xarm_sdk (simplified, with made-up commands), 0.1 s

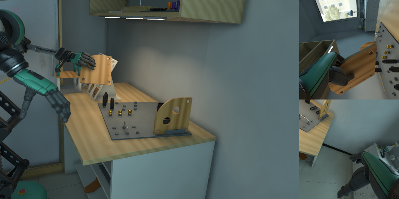R 402 -548 1035, 0 0 -100, 100 0 0, 96, tips 15 -12 123, 21 106 124, 4 106 125, -13 107 122, -28 104 102. L 482 217 1042, 91 0 -41, -17 91 -38, 3, tips 16 -37 124, 22 -55 126, 4 -54 125, -12 -52 121, -27 -51 109. Base. Camera 575 -1237 1303, 17 94 -29, 99 -15 8
right.set_servo_cartesian([401.8, -548.4, 1034.5, -180.0, -0.1, 90.0])
right.set_gripper_position(850)
right.move_thumb(14.9, -12.0, 123.1)
right.move_index(21.1, 105.6, 124.2)
right.move_middle(3.9, 106.3, 125.3)
right.move_ring(-12.5, 106.7, 121.6)
right.move_little(-28.1, 104.4, 102.2)
left.set_servo_cartesian([482.2, 217.4, 1041.6, -137.0, 56.1, -131.5])
left.set_gripper_position(23)
left.move_thumb(16.2, -36.9, 124.2)
left.move_index(22.4, -55.2, 126.1)
left.move_middle(3.7, -53.9, 125.0)
left.move_ring(-12.0, -51.9, 121.3)
left.move_little(-26.5, -51.1, 109.1)
base.move(0.0, 0.0, 0.0)

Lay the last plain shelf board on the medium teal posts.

right.set_servo_cartesian([401.4, -548.3, 1035.2, -180.0, 0.0, 90.0])
left.set_servo_cartesian([452.1, 242.2, 1049.3, -130.6, 51.5, -124.7])
left.set_gripper_position(0)
left.move_thumb(14.3, -70.0, 107.2)
left.move_index(18.8, -32.1, 115.1)
left.move_middle(4.4, -46.8, 121.6)
left.move_ring(-11.3, -47.0, 119.1)
left.move_little(-26.9, -51.0, 108.7)
base.move(-0.1, 0.1, 0.0)
